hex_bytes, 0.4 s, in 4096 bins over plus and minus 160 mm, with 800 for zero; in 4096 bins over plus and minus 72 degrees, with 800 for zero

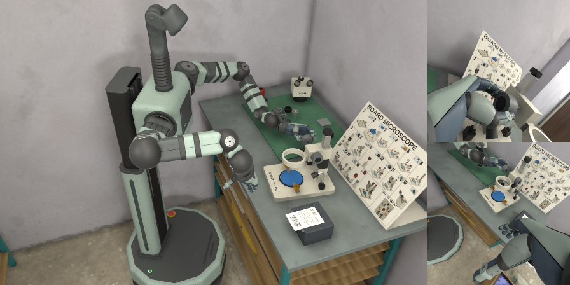R 42 955 922, -46 88 15, 82 35 44, 81, tips 13 -10 103, 18 89 104, 3 90 105, -11 90 102. L 340 1057 1276, 14 -2 -99, -99 3 -14, 32, tips 13 -16 104, 20 -61 106, 6 -62 105, -8 -36 47. Base. Camera 1209, -2 64 77, 100 4 0

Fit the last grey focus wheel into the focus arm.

8047FE8008008008000008008008008008008008008008008008008008097D387781F80E7E2C96800800800800800800800800800800800800800800800
